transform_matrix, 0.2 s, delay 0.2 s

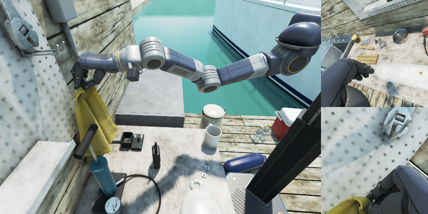R 737 -558 1330, 51 -40 -76, 60 -47 64, 0, tips 16 38 124, 22 53 126, 3 50 125, -12 47 122, -28 49 109. L 474 -14 1407, 0 0 -100, -100 0 0, 96, tips 15 12 123, 21 -106 124, 4 -106 125, -13 -107 122, -28 -104 102. Camera 820 -91 1575, -50 -59 -63, -75 66 -1
right matrix: 0.615 0.603 0.508 0.737 0.788 -0.470 -0.397 -0.558 0.000 0.644 -0.765 1.330; gripper: 0.000; thumb: 0.016 0.038 0.124; index: 0.022 0.053 0.126; middle: 0.003 0.050 0.125; ring: -0.012 0.047 0.122; little: -0.028 0.049 0.109
left matrix: 0.002 -1.000 -0.003 0.474 -1.000 -0.002 0.003 -0.014 -0.003 0.003 -1.000 1.407; gripper: 0.096; thumb: 0.015 0.012 0.123; index: 0.021 -0.106 0.124; middle: 0.004 -0.106 0.125; ring: -0.013 -0.107 0.122; little: -0.028 -0.104 0.102

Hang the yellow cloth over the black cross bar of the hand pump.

right matrix: 0.543 0.631 0.555 0.792 0.840 -0.406 -0.359 -0.506 -0.001 0.661 -0.750 1.322; thumb: 0.023 0.085 0.091; index: 0.017 0.019 0.107; middle: 0.006 0.035 0.116; ring: -0.012 0.048 0.122; little: -0.028 0.050 0.109
left matrix: 0.002 -1.000 -0.002 0.474 -1.000 -0.002 0.001 -0.014 -0.001 0.002 -1.000 1.407
